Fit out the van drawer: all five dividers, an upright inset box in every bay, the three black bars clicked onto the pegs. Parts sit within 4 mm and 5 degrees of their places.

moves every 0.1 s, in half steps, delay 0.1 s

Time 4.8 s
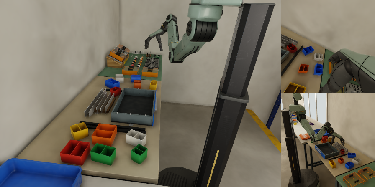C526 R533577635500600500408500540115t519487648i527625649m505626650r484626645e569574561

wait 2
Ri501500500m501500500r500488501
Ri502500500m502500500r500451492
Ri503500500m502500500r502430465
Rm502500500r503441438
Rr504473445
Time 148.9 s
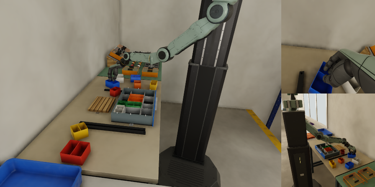C526 R447646619484598486425497566012t519540649i531572650m508572650r487548579e549571560

R500520500
hold
R500502500
hold
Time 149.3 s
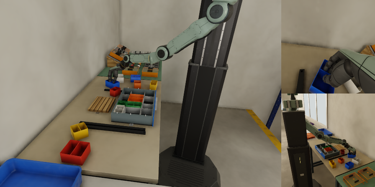C526 R447649619483598486425496566012t519540649i531572650m508572650r487548579e547569561

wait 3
Rt500504500i500495500m500497500
Rt500506500i500494500m500496500
Ri499493499m500496500
Rt500505500i499493499m500495500
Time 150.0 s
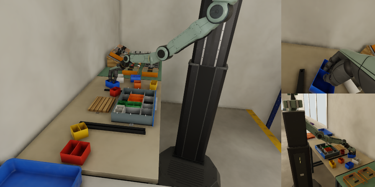C526 R447649619483598486425496566004t519544649i531567651m508569650r487548579e547569561

Rt500505500m500495500
Rt500500499i500499500m500495500
Rt500505498i499498499m500499499
Rt501511496i499495498m500498498r500500498
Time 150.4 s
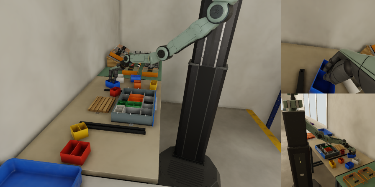C526 R447649619483598486425496566000t519545649i531564650m508564650r487548579e547569561

Rt502517494i498493497m500496497r500500496
Rt502517494i498492497m499494497
Rr500500496
R500496500t502515495r500500497
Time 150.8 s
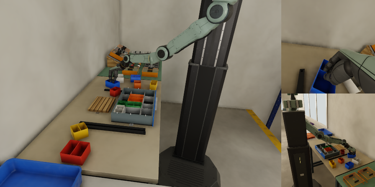C526 R447649619483598486425496566000t519547648i530564650m508565650r487548576e547569561

R500482500r500500497
R500458500r500501497
R500434500
R503418501r500501497
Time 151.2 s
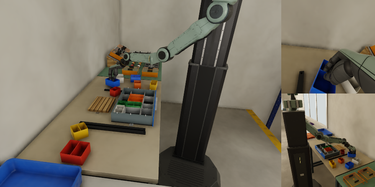C526 R447643619483598486425496566000t519547648i530564650m507565650r487549571e549571560

R503420501
R500432500r500501497
R500456500
R500480500
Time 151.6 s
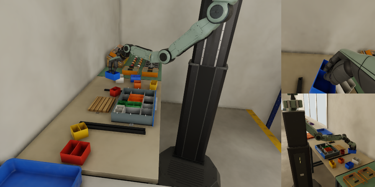C526 R447627619483598487425496566000t519547648i530564650m507565650r487550568e551574558

Rr500501499
hold
hold
R511498490500502500500
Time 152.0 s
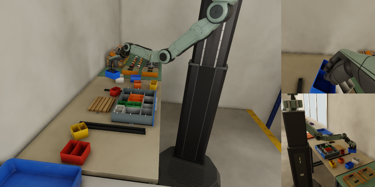C526 R447626619483598486425496566000t519547648i530564650m507565650r487551567e551574558

R523498475500504500500
R538500457500508500500
R550500444500512500500
R562502435500514500500
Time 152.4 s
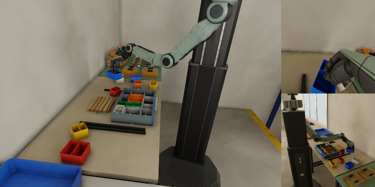C526 R453626612483598487428496570000t519547648i530564650m507565650r487551567e556580553

R566500430500516500500
R572500423499518498500
R577500417497522499500
R579502412497526499500
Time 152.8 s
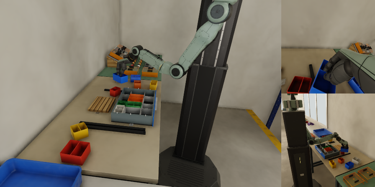C526 R468626597481598490438496579000t519547648i530564650m507565650r487551567e570593539

R581502411499528498500
R581502411499528498500
R581500411499530498500
R581500413499532498500
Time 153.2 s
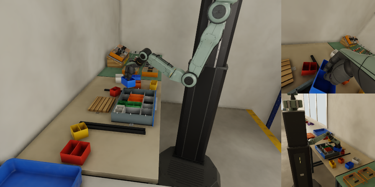C526 R486626577478598495457495590000t519547648i530564650m507565650r487551567e587601524

R581502413499534498500
R581502411499536498500
R581502411499538498500
R579504412499540498500
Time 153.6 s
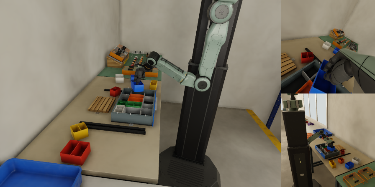C526 R504626558477597501482495598000t519547648i530564650m507565650r487551567e604603515

R577508413499542498500
R567512425499536496500
R550516444499528496500
R531514463499518496500
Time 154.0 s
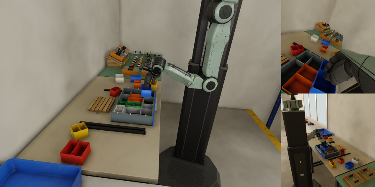C526 R519627541479597508511494599000t519547648i530564650m507565650r487551567e613603515

R516510479497510497500
R507504491497506499500
R502502495
hold
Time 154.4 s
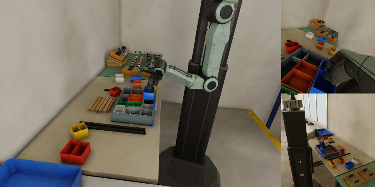C526 R523629537480598509518494598000t519547648i530564650m507565650r487551567e613603515

R500500500
Rt502514496
hold
hold
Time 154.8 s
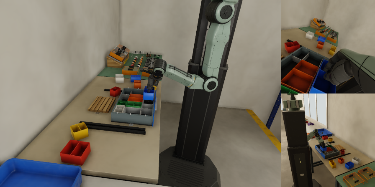C526 R523629537480598509518495598000t519547649i530564650m507565650r487551567e613603515

R498508501496500499500
R497518503489500500500
R497520503490500501500
R499518503
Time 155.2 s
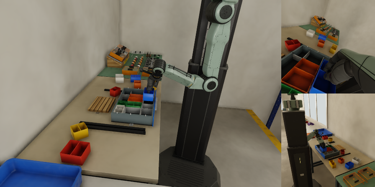C526 R522632538480598504518500598000t519548649i530564650m507565650r487551567e613603515

R504516499
R508512497
R506510500
R503512501m500493496
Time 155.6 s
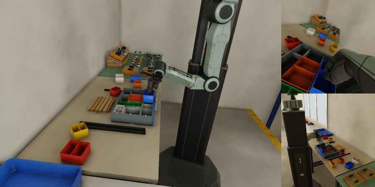C526 R523635537480598503518500598000t519548649i530564650m507565650r487551567e615603516

R501510504
R500506506
R499506504
R500508500502500499500
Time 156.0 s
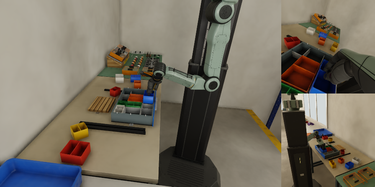C526 R523637538480598503518501598000t519547649i530564650m508565649r487551567e616603516

R501514497504500499500
R501518497504500499500
R501522497
R499524498502500499500
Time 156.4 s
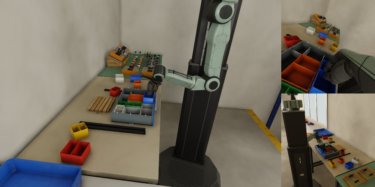C526 R523641538480598505518498598000t519547649i530564650m508565649r487551567e616603516

R499524498504500499500
R499522498506500500500
R499520498
R499518498
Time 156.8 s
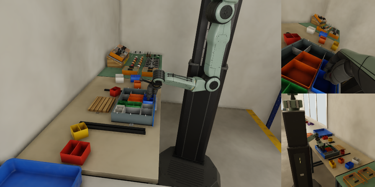C526 R523646537481598509518495598000t519547649i530564650m508565649r487551567e617603516

R499512498502500499500
hold
hold
Rt501509497i499495498m500496498
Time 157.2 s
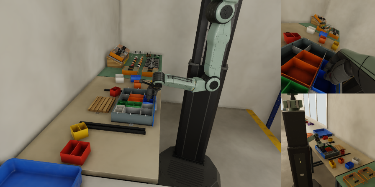C526 R523648537481598510518494598000t519547649i530564650m508565649r487551567e617603516

Rt500502499i500499499m500499499
Rt500499500i500501500m500501500
hold
R500502500t500499500i500501500m500501500
Rt500499500m500501500
Rt500496500i500504500m500504500
Rt500496500
Ri500504500r500499502
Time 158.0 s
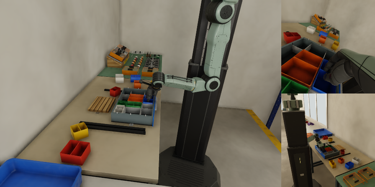C526 R523648537481598510518494598004t519544649i531567650m508568649r487551567e617603516

Rm500500501r500498506
R500494500r500499506
R500474500t501500500r500499507
R498454507500498500500r500499507
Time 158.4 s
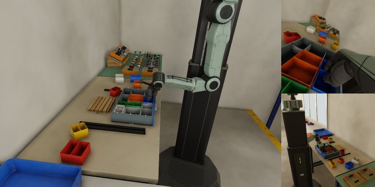C526 R523647537481598510518494598010t519541649i531570650m508570650r487550572e617603516

R494442524499498498500
R487446547499496496500
R478468576499494496500r500500501
R475490596500492494500r500500501
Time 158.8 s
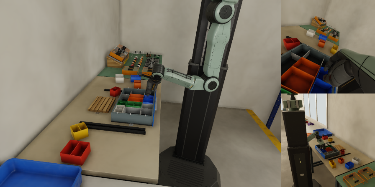C526 R522636542482598508516495599010t520541649i531570650m508570650r487549579e614603515

R473500608499490492500
R472502610500490494500
R471500608500492494500
R471500608502492493500
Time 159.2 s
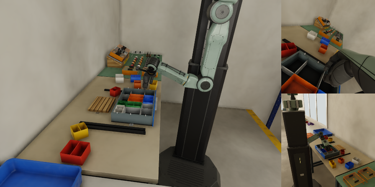C526 R516635565487599505509496600010t520541649i531570650m508570650r487549580e606603515

R472500610502490493500
R472500610502490493500
R469500609502490493500
R469502609502490493500
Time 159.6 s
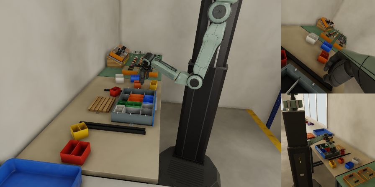C526 R510635589493600503501497600010t520541649i531570650m508570650r487549580e593602521

R471502608502490493500
R473502603502492495500
R477506585501494496500
R483508559501494497500
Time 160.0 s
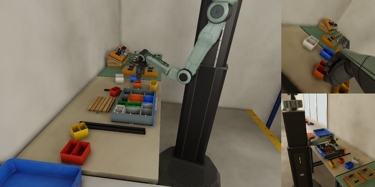C526 R504635612498600503494497600010t520541649i531570650m508570650r487549580e581598533

R489506536502496499500
R495504517
R498500505502500499500
hold
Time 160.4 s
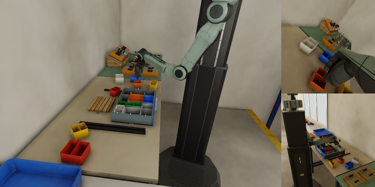C526 R501636622500600503491497600010t520541649i531570650m508570650r487549580e576595539

R500502500
R500502500
hold
hold
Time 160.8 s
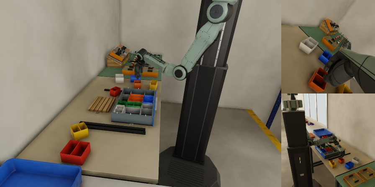C526 R501637622500600503491497600010t520541649i531570650m508570650r487549580e576595539

R500522500501502502500
R503544501
R502548499500502500500
R500540500
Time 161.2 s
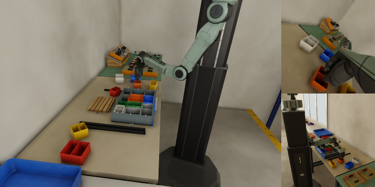C526 R502643622500600503492497600010t520541649i531570650m508570650r487549580e577596538

R500530500
R502520499
R500508500
Rm500501500
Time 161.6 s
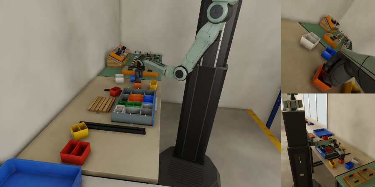C526 R502648622499600504492496600009t520541649i531570650m508569650r487549580e577596538

hold
Rm500502500
Rt500503500i500498500m500499500
Rt500506500i500495500m500496500
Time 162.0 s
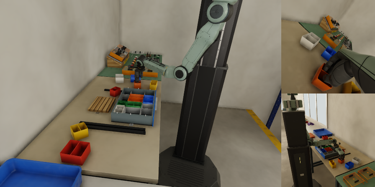C526 R501648622499600504492496600009t520542649i531570650m508570650r487549580e577596538

Ri500495500
Rt500506500i500494500m500496501
Rt500502499i500498499m500500499
Rt501508497i499497498m500498498r500500498
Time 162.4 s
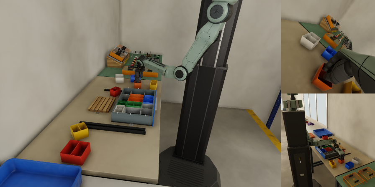C526 R502648622499600504492496600000t520546649i531566651m508566650r487549580e577596538

R502496499t501514495i498495497m499495497r500500496
R500472500t501515494i498493497m499494497
R500444500t501513495r500500496
R500424500t502513495m500493497r500500497
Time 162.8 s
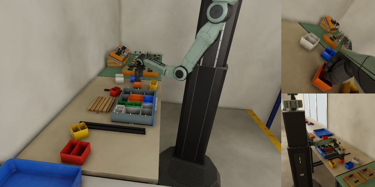C526 R502644622500600504492496600000t519549648i530566650m508566649r487549576e577596538

R500416500r500500497
R500424500r500501497
R500442500
R500468500r500501497
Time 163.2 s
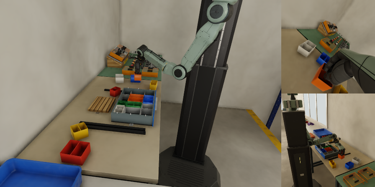C526 R502628622499600504492496600000t520548648i530566649m508565649r487549572e575595540

hold
Rr500501497
R500500500
R501500496500498500500
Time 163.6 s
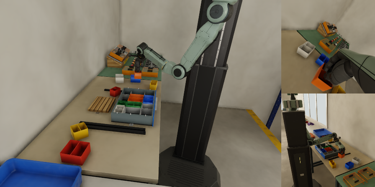C526 R502625622499600504492496600000t520548648i530566649m508565649r487550569e574594540

R505500477500492500500r500501499
R508500452500482500500
R515500422500472500500
R520500401500464500500
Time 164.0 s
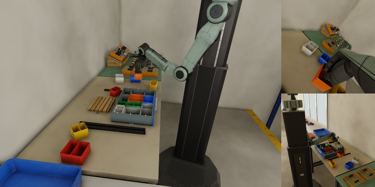C526 R503625615499600504483496598000t520548648i530566649m508565649r487551567e578596537

R521500388500458500500
R521500382500456500500
R522502377500454500500
R522502377498454501500
